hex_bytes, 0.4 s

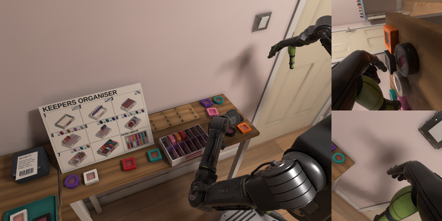R 541 543 910, 0 100 0, -54 0 84, 96, tips 15 -12 123, 21 106 124, 4 106 125, -13 107 122, -28 104 102. L 303 800 780, -11 59 80, -99 0 -14, 44, tips 15 -7 125, 15 -87 126, 6 -43 74, -10 -40 66, -21 -39 59. Base. Camera 1621, 0 69 73, 100 1 0

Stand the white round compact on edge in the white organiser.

8008008008008008000008008008008008008008008008008008008008008008008D58088B481E80181D8BD800800800800800800800800800800800800800800800800800800
